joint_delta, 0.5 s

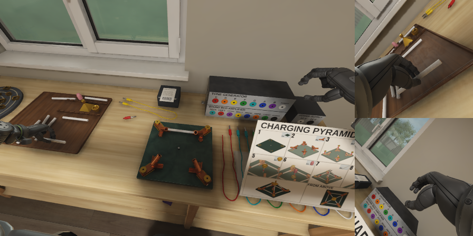R joints 86 92 -81 126 64 -19 30, 511 -288 372, 58 27 -77, 69 32 64, 28, tips 13 19 105, 20 59 105, 5 60 105, -8 34 55, -18 33 50. L joints 57 79 -95 55 146 -29 -59, 444 639 42, 0 0 -100, -100 0 0, 8, tips 13 -29 105, 20 -49 106, 6 -49 105, -8 -34 50, -18 -34 45. Torso joints 741. Base. Head 8 48. Camera 131 12 630, 66 9 -74, 14 -99 0

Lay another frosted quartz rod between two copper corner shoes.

Rt500500500i500499500r500500499l500500500 L564563481708302531645492t501491498i499505499m500504498r499499499l500499499 B500500500 E501500
